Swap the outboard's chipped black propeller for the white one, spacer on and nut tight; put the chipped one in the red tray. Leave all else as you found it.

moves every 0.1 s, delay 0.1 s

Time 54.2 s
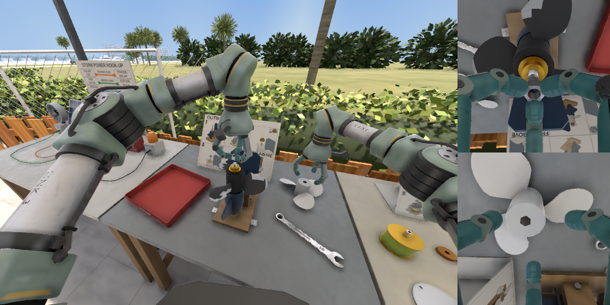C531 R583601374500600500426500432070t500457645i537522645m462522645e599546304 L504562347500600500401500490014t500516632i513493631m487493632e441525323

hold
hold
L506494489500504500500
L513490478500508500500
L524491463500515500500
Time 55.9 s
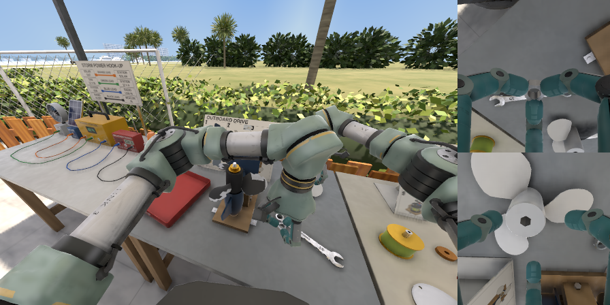C531 R583602374500600500426500432070t500457645i537522645m462522645e599546305 L532592307500600500412499547014t500516632i514493632m487493632e467547326

L506567488500505500500
L505562488500504499500
L505557490500504499500
L503545493
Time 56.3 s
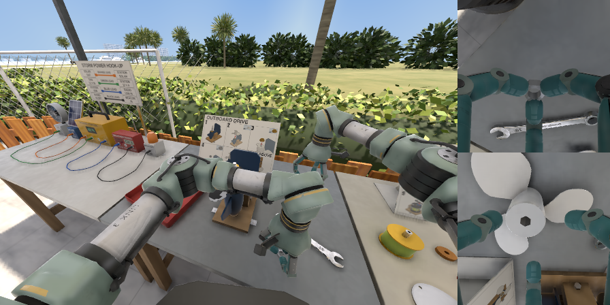C531 R583602374500600500426500432070t500457645i537522645m462522645e599546305 L535616303499600500415499552014t500516632i514493632m487493632e469564326

L501535496
L500525498
L499519498t500497498i494504496m506502496
L499511499t500499500i498501499m502501499
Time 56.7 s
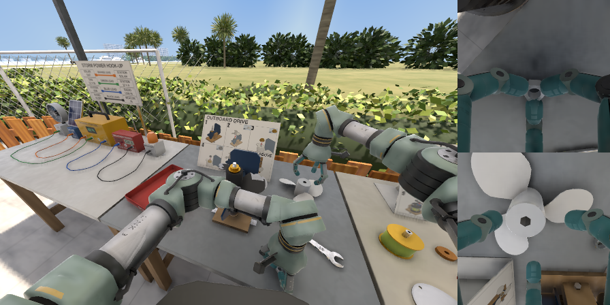C531 R583602374500600500426500432070t500457645i537522645m462522645e599546305 L536630301500600500416500554014t500516632i514493632m487493632e470574324

Lt500501500i501500500m499500500
Lt500502500i502499500m498499500
Lt500503500i503498500m497498500
Lt500504500i504498500m496498500
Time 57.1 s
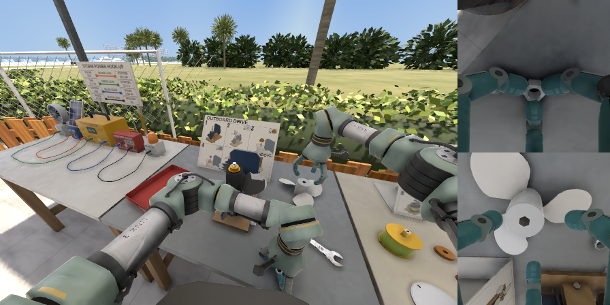C531 R583602374500600500426500432070t500457645i537522645m462522645e598546306 L536633302500600501416500554017t500517632i515493632m486493632e470576325

Lt500506500i505496500m494496500
hold
hold
hold
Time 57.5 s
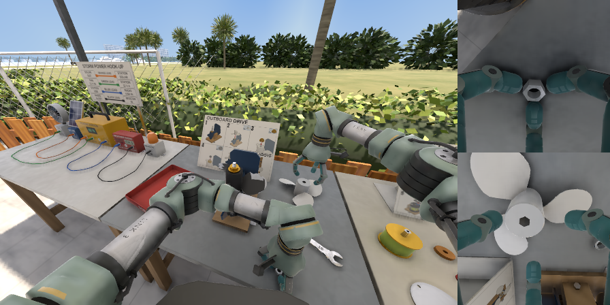C531 R582602375500600500426500432070t500457645i537522645m462522645e598546306 L536633302500600501416500554029t500523632i520489632m481489632e469576325

Li501499501
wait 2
L497486500t500504500i504498500m496498500
L497470501t500505501m496497501
L496450505i504498500
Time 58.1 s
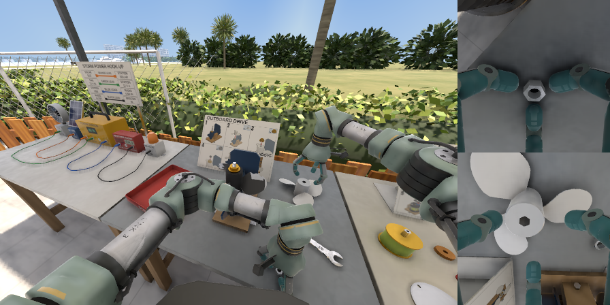C531 R582602375500600500426500432070t500457645i537522645m462522645e598546306 L536631302500600500416500554036t500526632i522487633m478488632e470575325

L495440506e498462505
L493432507i501499500
L492430508m499500500
L491429510
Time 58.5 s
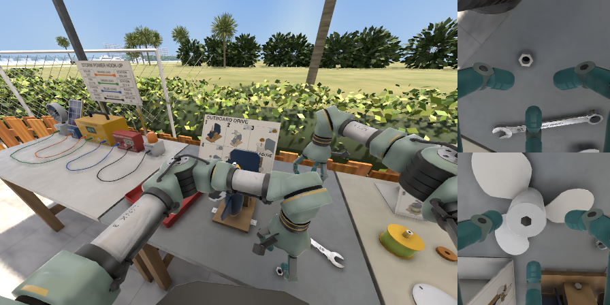C531 R582602374500600500426500432070t500457645i537522645m462522645e599546305 L534610304500600500416500554042t500529633i525486633m475486633e469562326

L491430511
L490430511
L490431512
L486434517
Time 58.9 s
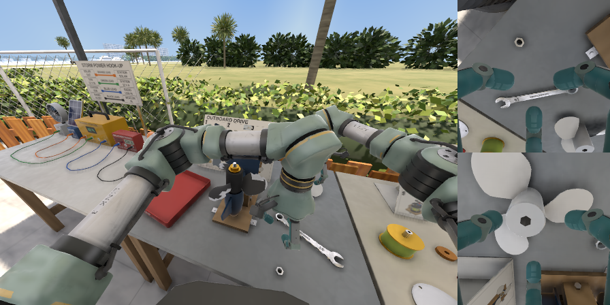C531 R583602374500600500426500432070t500457645i537522645m462522645e599546305 L531585308500600500416500554042t500529633i525485633m475486633e466544326

L481439525
L472451536
L466464545
L461476552
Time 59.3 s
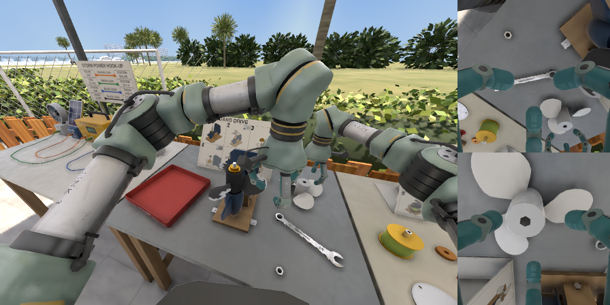C531 R583602374500600500426500432070t500457645i537522645m462522645e599546305 L524565318500600500416500554042t500529633i525485633m475486633e458526323

L460482555
L460488554
L462494551
L469504540
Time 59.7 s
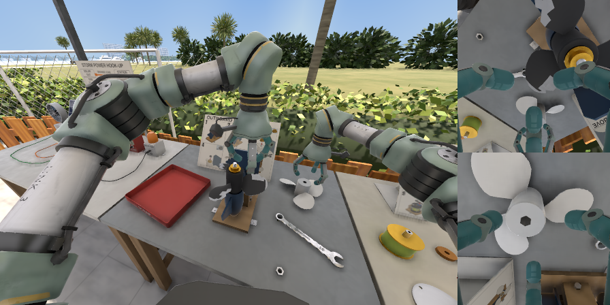C531 R583602374500600500426500432070t500457645i537522645m462522645e599546305 L511559337500600500416500554042t500529633i525485633m475486633e446520321

L478512528
L488512514
hold
hold
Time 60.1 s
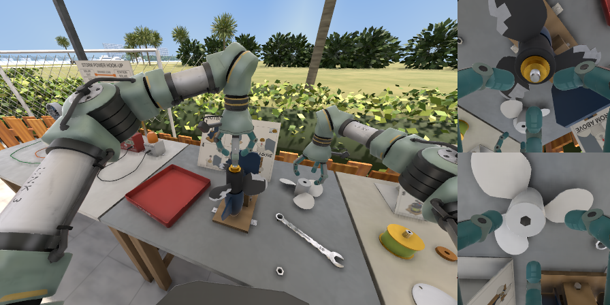C531 R583602374500600500426500432070t500457645i537522645m462522645e599546304 L504563347500600500416500554042t500529633i525485633m475486633e441521321

hold
hold
hold
L499506499e501510504
L500513500
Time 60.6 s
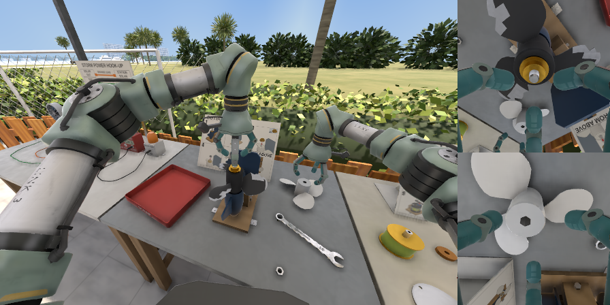C531 R583602374500600500426500432070t500457645i537522645m462522645e599546305 L504563347500600500416500554042t500529633i525485633m475486633e440521321

L500518500
L500518499
L499516499
L499515498
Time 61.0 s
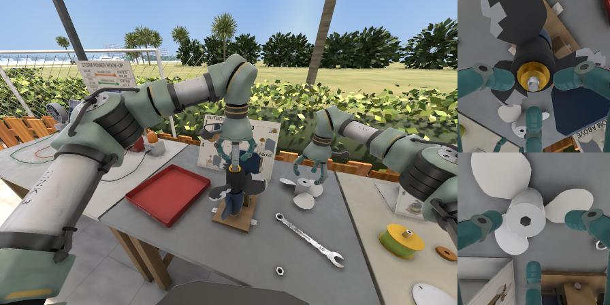C531 R583602374500600500426500432070t500457645i537522645m462522645e599546304 L504568348500600500416500554042t500529633i525485633m475486633e440526323

L498509499
hold
L499500499
Lt500495500i496502500m504502500
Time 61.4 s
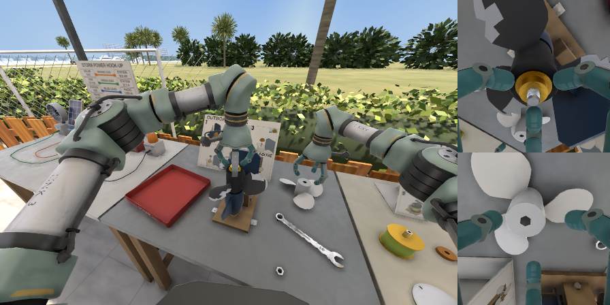C531 R583602374500600500426500432070t500457645i537522645m462522645e599546304 L504572348500600500416500554042t500529633i525485633m475486633e439529324

Lt500487500i489506500m511506500
hold
Lt500500499i498501499m502501499
Lt500500498i498502497m503502497
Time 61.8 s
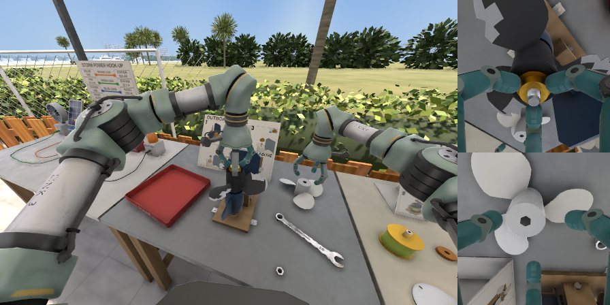C531 R583602374500600500426500432070t500457645i537522645m462522645e599546304 L504573348500600500416500554025t500520633i518489633m482490633e439529324

Lt500497496i494504494m506504494
Li493504495m508504495
Lt500494497i492504496m508504496
Li493504497
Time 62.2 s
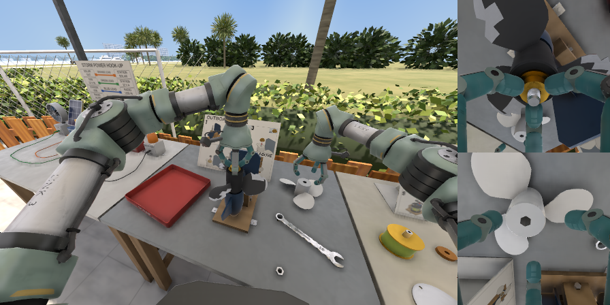C531 R583602374500600500426500432070t500457645i537522645m462522645e599546304 L504573347500600500416500554022t500520631i516491630m484491631e439529324

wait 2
Lt500494497
L499497499
L499489499
L499479499
